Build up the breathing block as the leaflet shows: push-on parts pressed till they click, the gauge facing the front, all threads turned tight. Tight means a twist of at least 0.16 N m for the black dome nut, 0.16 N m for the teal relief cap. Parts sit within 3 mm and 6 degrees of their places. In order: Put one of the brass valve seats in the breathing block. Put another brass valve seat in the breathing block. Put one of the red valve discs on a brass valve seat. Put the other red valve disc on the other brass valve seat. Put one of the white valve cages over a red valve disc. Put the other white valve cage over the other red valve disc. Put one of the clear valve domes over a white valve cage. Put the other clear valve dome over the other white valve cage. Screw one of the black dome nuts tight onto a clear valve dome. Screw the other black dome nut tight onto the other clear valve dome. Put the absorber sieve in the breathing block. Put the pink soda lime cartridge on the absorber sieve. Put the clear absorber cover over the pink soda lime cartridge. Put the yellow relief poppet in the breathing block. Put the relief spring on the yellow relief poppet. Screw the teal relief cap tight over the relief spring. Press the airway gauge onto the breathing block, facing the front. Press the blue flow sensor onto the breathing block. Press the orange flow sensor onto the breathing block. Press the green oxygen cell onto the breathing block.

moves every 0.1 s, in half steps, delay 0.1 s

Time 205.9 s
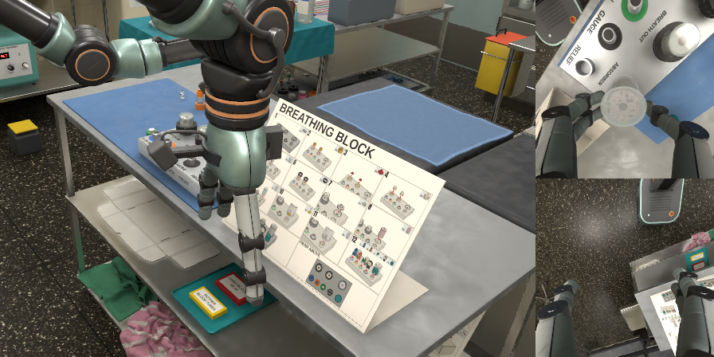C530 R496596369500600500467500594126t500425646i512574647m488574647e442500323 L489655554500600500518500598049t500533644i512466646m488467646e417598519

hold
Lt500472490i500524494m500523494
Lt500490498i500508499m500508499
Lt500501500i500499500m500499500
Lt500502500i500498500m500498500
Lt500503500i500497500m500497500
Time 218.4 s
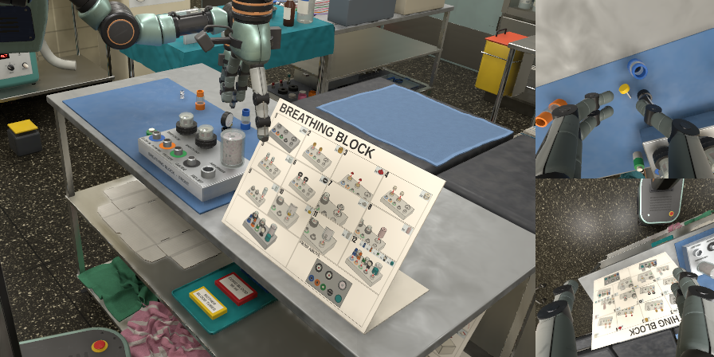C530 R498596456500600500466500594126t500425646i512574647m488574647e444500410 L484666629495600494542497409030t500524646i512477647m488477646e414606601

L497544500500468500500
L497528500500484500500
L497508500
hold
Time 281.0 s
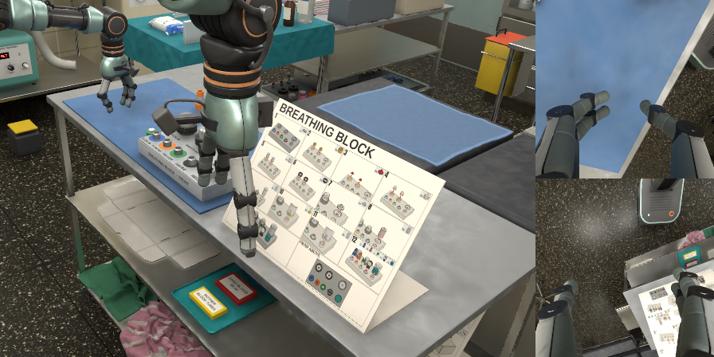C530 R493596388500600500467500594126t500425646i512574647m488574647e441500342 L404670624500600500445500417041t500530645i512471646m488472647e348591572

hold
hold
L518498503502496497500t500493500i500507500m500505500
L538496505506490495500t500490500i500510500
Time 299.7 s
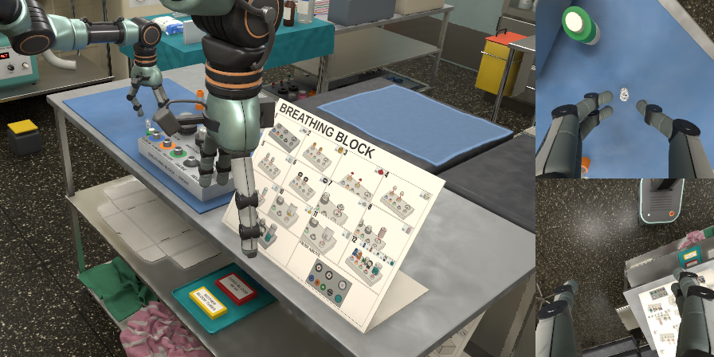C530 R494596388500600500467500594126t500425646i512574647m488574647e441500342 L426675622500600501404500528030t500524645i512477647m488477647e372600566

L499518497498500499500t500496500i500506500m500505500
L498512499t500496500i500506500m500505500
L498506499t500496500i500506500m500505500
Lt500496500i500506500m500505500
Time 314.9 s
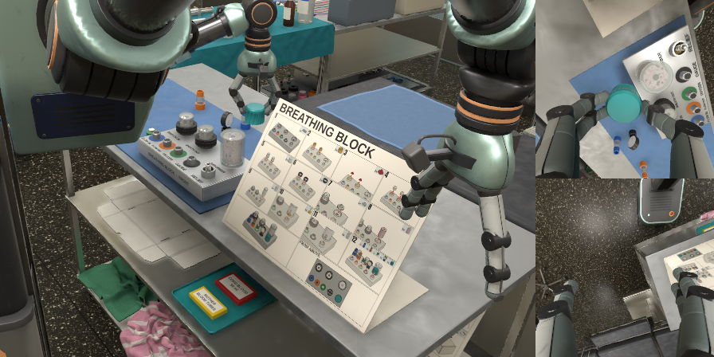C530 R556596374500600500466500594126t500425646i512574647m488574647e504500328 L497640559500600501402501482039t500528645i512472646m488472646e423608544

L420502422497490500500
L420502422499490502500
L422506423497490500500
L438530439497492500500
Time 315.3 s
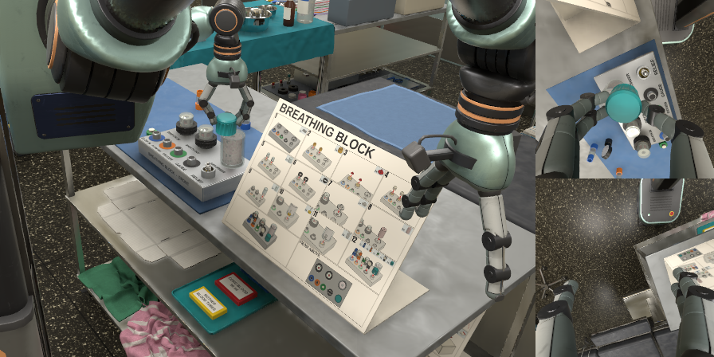C530 R556596374500600500466500594126t500425646i512574647m488574647e504500328 L481641542500600501403500476039t500528645i512472646m488472646e404602547

L455556456497492500500
L479562478
L493552493500496500500
L497528500
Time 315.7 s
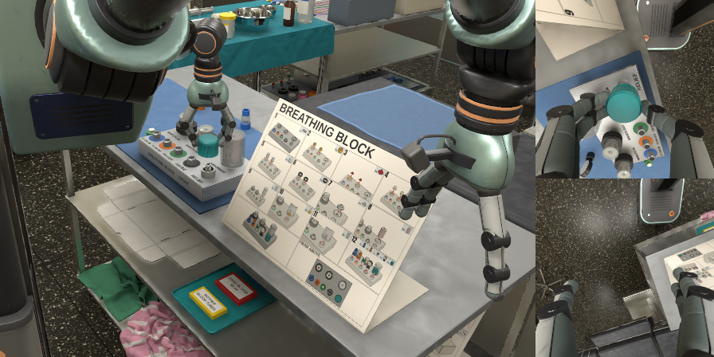C530 R556596374500600500466500594126t500425646i512574647m488574647e504499328 L475651536500600500404500472039t500528645i512472646m488472646e397605541

hold
hold
L498498499
hold
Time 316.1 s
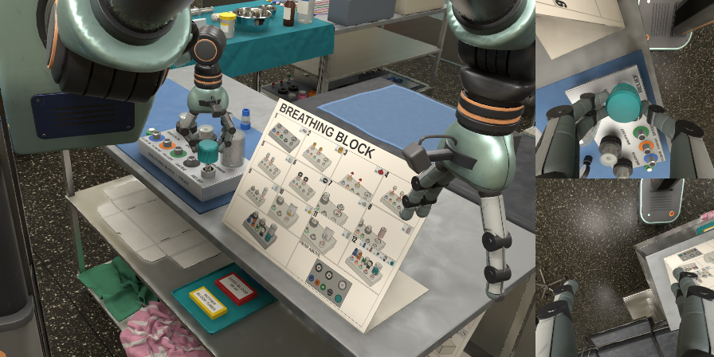C530 R556596374500600500466500594126t500425646i512574647m488574647e504500328 L475654537500600500404500471039t500528645i512472646m488472646e397607538

hold
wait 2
L499498502
hold
hold
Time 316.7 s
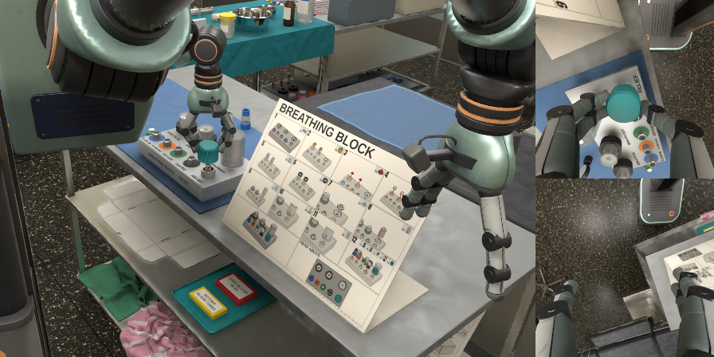C530 R556596374500600500466500594126t500425646i512574647m488574647e504499328 L476654537500600500404500471039t500528645i512472646m488472646e397607538

L498500499
hold
hold
L497504500498500496500
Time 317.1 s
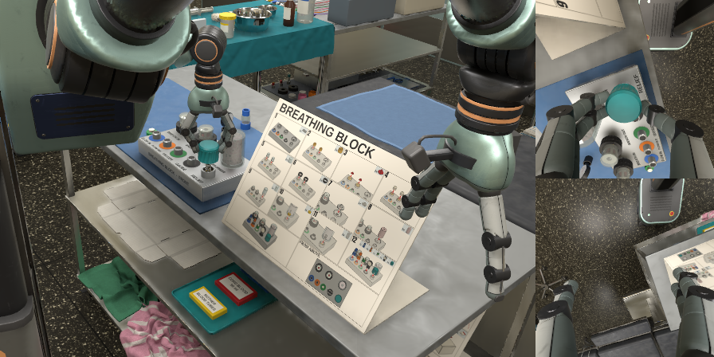C530 R556596374500600500466500594126t500425646i512574647m488574647e504500328 L476654537500600500404500471039t500528645i512472646m488472646e397608537

L496510499497500493500
L496512499497500493500
L496512499
L497516500
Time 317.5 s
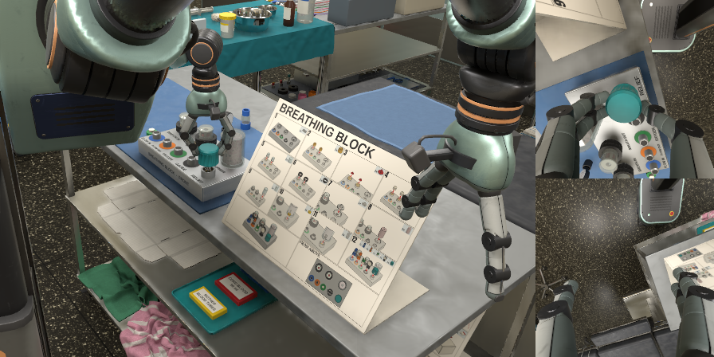C530 R556596374500600500466500594126t500425646i512574647m488574647e504500328 L475656537503600498404503471039t500528645i512472646m488472646e394605539

L498518499
L498520499
L498518499
L497512500
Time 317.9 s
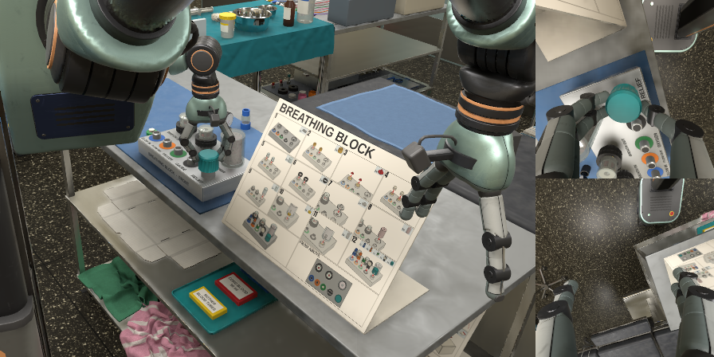C530 R557596374500600500466500594126t500425646i512574647m488574647e504499328 L475661537504600498404503471039t500528645i512472646m488472646e394608535

L498506499500506500500
L500502500501532498500
L499500502501564498500
L499500502500588500500
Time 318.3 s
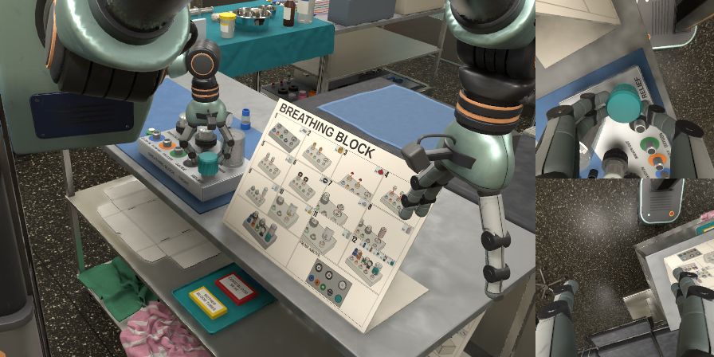C530 R556596374500600500466500594126t500425646i512574647m488574647e504499328 L475662537504600498400504494039t500528645i512472646m488473646e394608535

L499500502502600501500
L499500502500606500500
L499500502500606500500
L499500502500608500500
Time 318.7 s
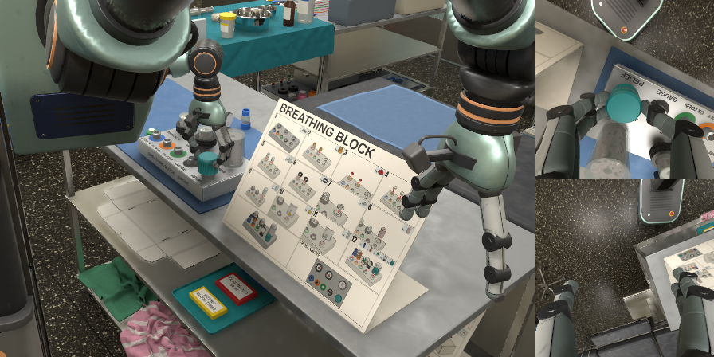C530 R556596374500600500466500594126t500425646i512574647m488574647e504499328 L475662537501600496423503563039t500528645i512472646m488473646e396609535

L500500500500608500500
L502500501500608500500
L502500501500606500500
L500500500501598498500
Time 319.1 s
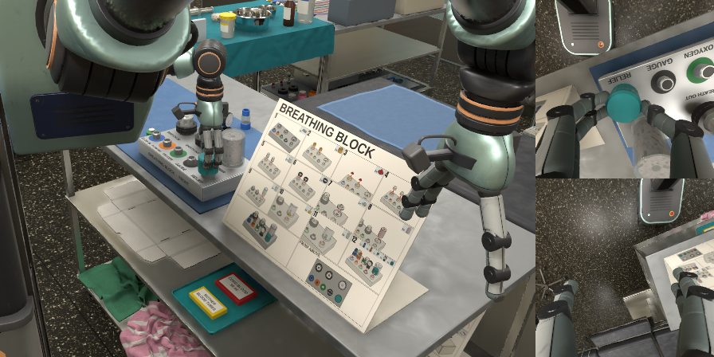C530 R556596374500600500466500594126t500425646i512574647m488574647e504499328 L476662537498600496489503599039t500528645i512472646m488473646e398611533

L500500500501584498500
L500500500500552500500
hold
hold
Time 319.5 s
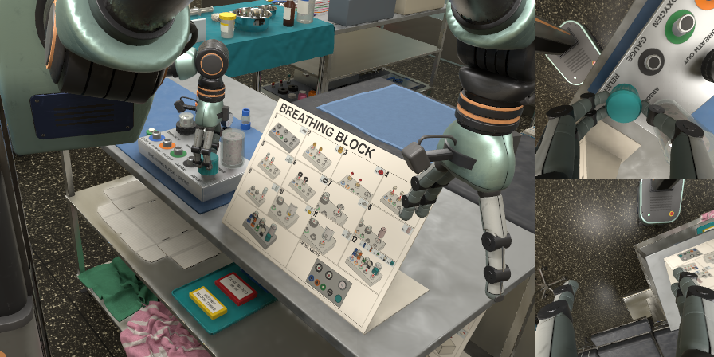C530 R556596374500600500466500594126t500425646i512574647m488574647e504499328 L476662537497600497529503596039t500528645i512472646m488473646e399612531

hold
Lt500492498i500506499m500507498
Lt500499500i500501500m500501500
Lt500502500i500499500m500499500
Lt500503500i500497500m500497500
Lt500503500i500496500m500496500
Lt500503500
hold
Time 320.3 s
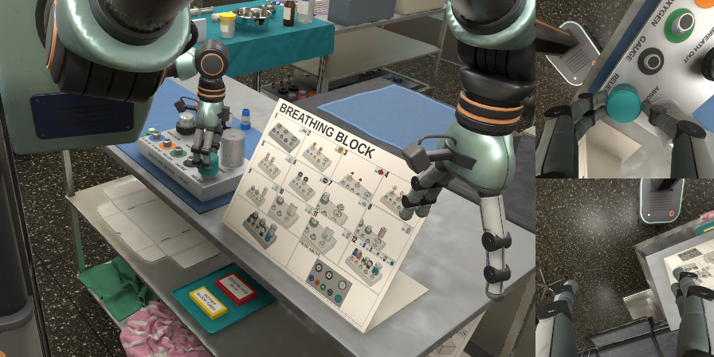C530 R556596374500600500466500594126t500425646i512574647m488574647e504499328 L476662537497600498528503596047t500532645i512467646m488468647e399612531

Lt500503500
L497498500500484500500
L497498500500452500500
L497500500500424500500m500499500
L494500501500406500500
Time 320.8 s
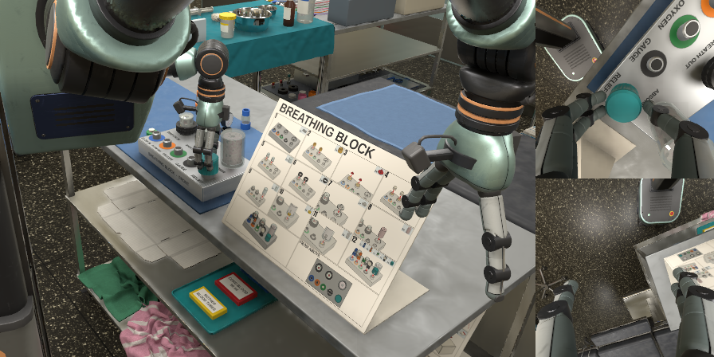C530 R556596374500600500466500594126t500425646i512574647m488574647e504499328 L476662537498600497506503600050t500534645i512467646m488468647e398612532

L494498501500398500500
L496498499500396500500m500499500
L497498498500392500500
L497498498500394500500
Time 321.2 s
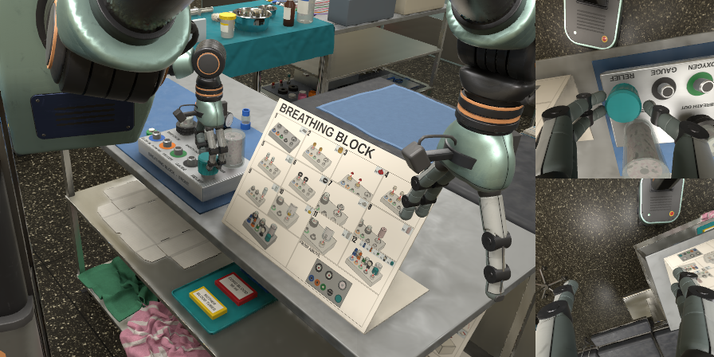C530 R556596374500600500466500594126t500425646i512574647m488574647e504500328 L476662537500600497444503583050t500534645i512467646m488467647e397610534

L497498498498394499500
L497500498498394499500
L497500498500396500500
L498498499500404500500
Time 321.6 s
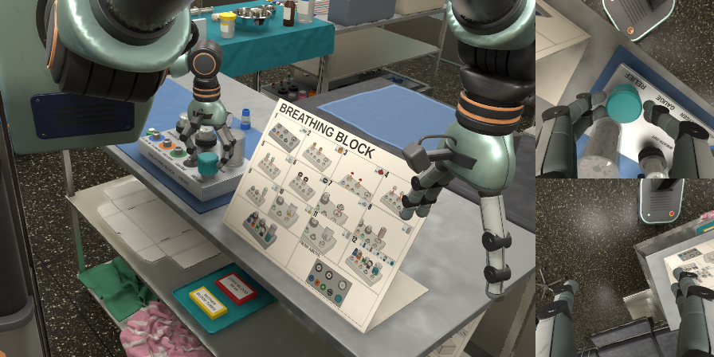C530 R556596374500600500466500594126t500425646i512574647m488574647e504499328 L475662537503600497401503512050t500534645i512467646m488466646e394608534

L498498499500430500500
L498498499500468500500
hold
hold
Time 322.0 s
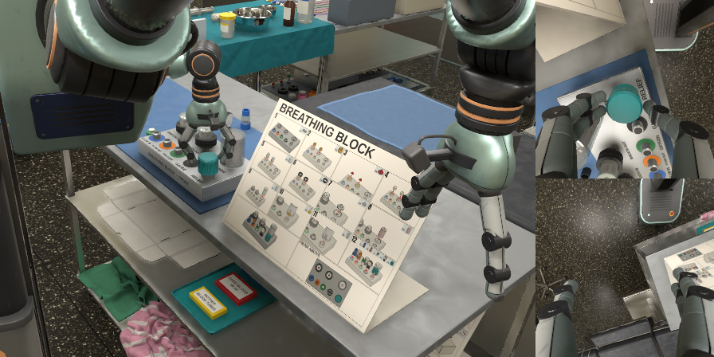C530 R556596374500600500466500594126t500425646i512574647m488574647e504499328 L476662537503600499404503471050t500534645i512467646m488466646e394609534

hold
Lt500496500i500504500m500505500
hold
Lt500496500i500504500m500505500
Lt500496500i500504500m500505500
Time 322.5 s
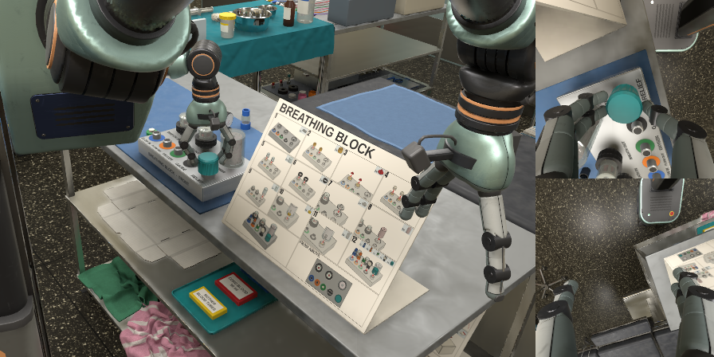C530 R556596374500600500466500594126t500425646i512574647m488574647e504499328 L476662537503600499404503472043t500531645i512471646m488471647e394609534

Lt500501500i500504500m500505500
Lt500499500i500500501m500501500
Lt500493499i500504500m500505499
Lt500486497i500508498m500509498
Lt500483495i500512496m500512496
hold
L497500500500516500500t500483495i500513497m500514497
L497498500500548500500m500514497
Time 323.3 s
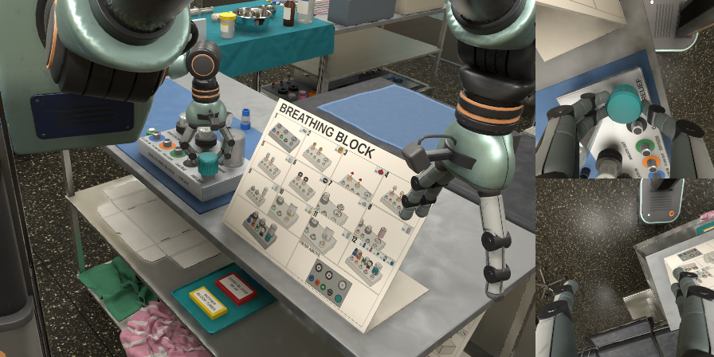C530 R556596374500600500466500594126t500425646i512574647m488574647e504500328 L475662537503600498403503476039t500529645i512472646m488473646e394609534

L499498502500576500500
L499498502500594500500
L499498502501604498500
L499498502501606498500
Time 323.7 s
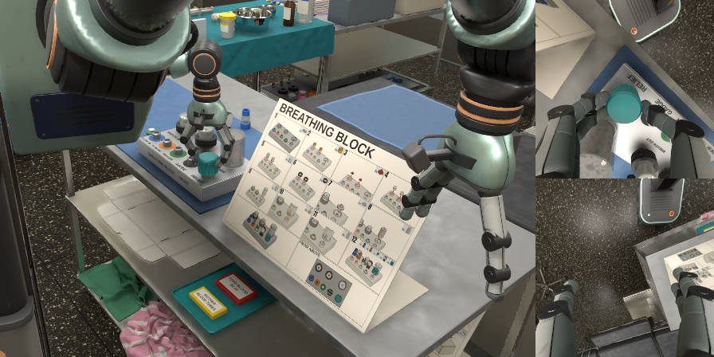C530 R556596374500600500466500594126t500425646i512574647m488574647e504499328 L475662537502600497408503539039t500529645i512472646m488473647e395609534

L500498503500604500500
L500498503500606500500
L500498503500606500500
L500500503500606500500
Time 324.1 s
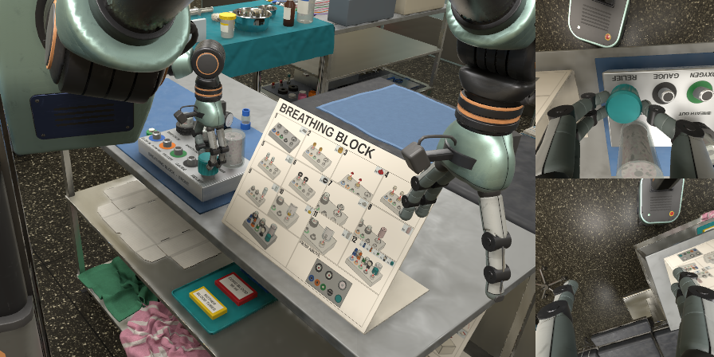C530 R556596374500600500466500594126t500425646i512574647m488574647e504499328 L476662537499600496462503592039t500528645i512472646m488473647e397610533

L502498501500600500500
L502498501501594498500
L502498501501568498500
L500498500501536498500
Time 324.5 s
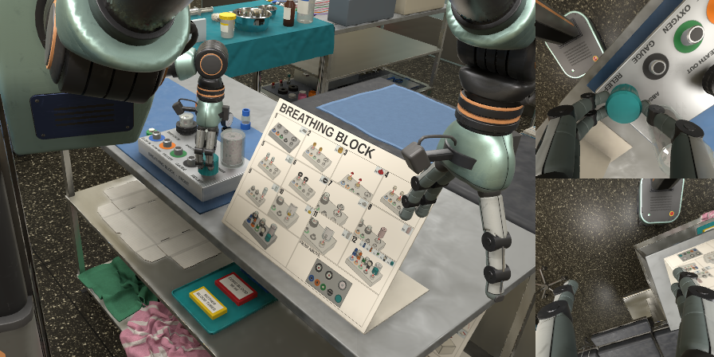C530 R556596374500600500466500594126t500425646i512574647m488574647e504499328 L476662537497600497525503597039t500528645i512472647m488472647e399612531

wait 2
Lt500488497i500510498m500511498
Lt500496499i500504499m500504499
Lt500501500i500499500m500499500
Lt500502500i500498500m500498500
Lt500503500i500497500m500497500
Lt500504500i500496500m500496500
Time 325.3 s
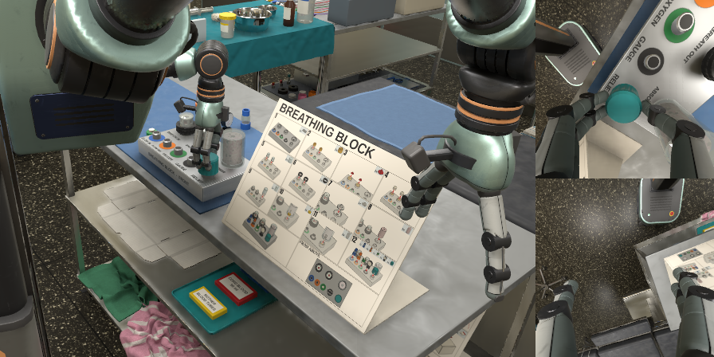C530 R556596374500600500466500594126t500425646i512574647m488574647e504499328 L476662537498600498529503596043t500530645i512470647m488470647e399612531

hold
Lt500503500
hold
Lt500502500
L499500502500494500500t500502500
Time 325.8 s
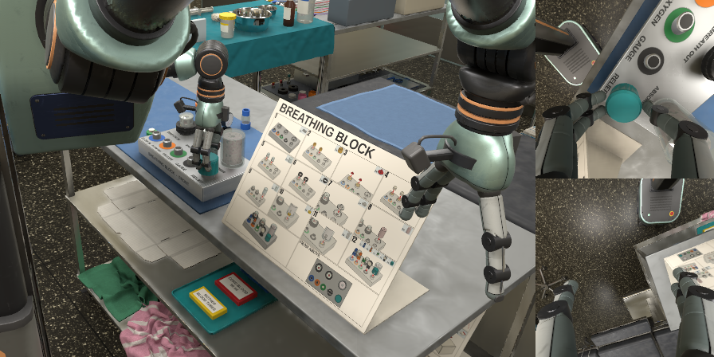C530 R556596374500600500466500594126t500425646i512574647m488574647e504499328 L476662537498600498529503596049t500533645i512467647m488467647e399612531

L499500502499468502500
L497500500499438502500t500502500
L496498499500414500500t500501500m500499500
L496498499500402500500
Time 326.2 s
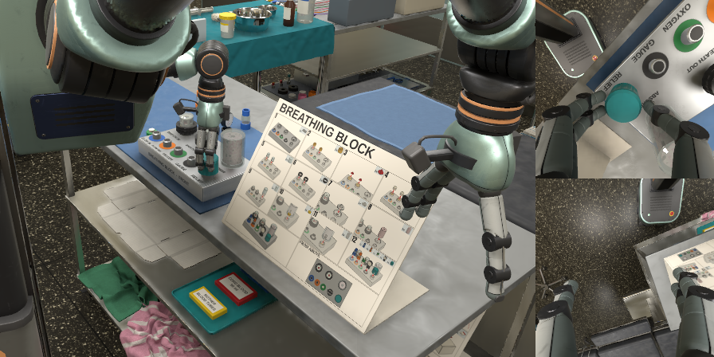C530 R557596374500600500466500594126t500425646i512574647m488574647e504499328 L476662537498600497499503600051t500535645i512466647m488467647e398611532

L496498499500394500500
L496498499500394500500
L496498499500394500500
L497500498500394500500
